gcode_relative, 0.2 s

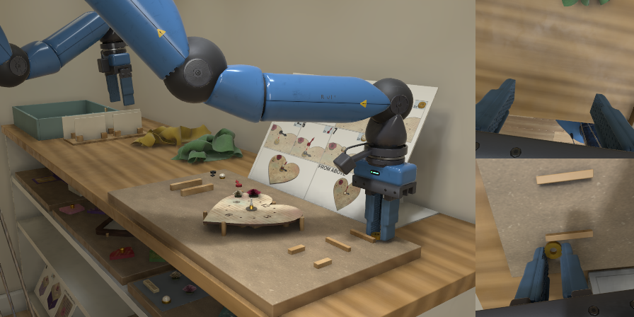R 481 -583 38, 0 0 -100, 25 97 0, 19. L 601 212 191, 7 -5 -100, -35 -94 3, 94. Base. Camera -329 -886 384, 77 58 -25, 60 -80 -1

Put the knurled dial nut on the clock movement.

T1 G91 G1 X-1.4 Y4.8 Z18.4 A-0.9 B-1.0 C3.5 S14.1
